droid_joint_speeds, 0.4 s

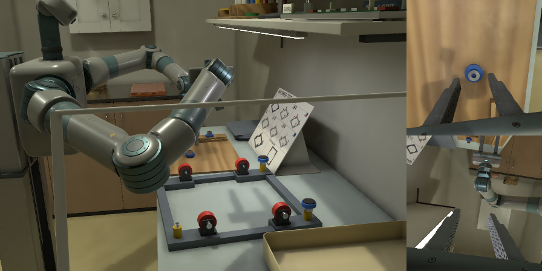R joints 71 52 -53 114 -43 45 -44, 542 -65 413, -1 99 -13, -100 -1 0, 54. L joints 101 53 -113 122 -92 75 -14, 502 278 69, -1 0 -100, -99 -14 1, 54. Torso joints 664. Base. Camera 401 -1333 594, 10 95 -29, 99 -11 -3

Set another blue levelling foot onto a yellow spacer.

[0.00, 0.00, 0.00, 0.00, 0.00, 0.00, 0.00, 0.58, -0.05, -0.02, -0.01, -0.01, -0.05, -0.03, 0.02, 0.58, 0.000, 0.000, 0.000, 0.000]
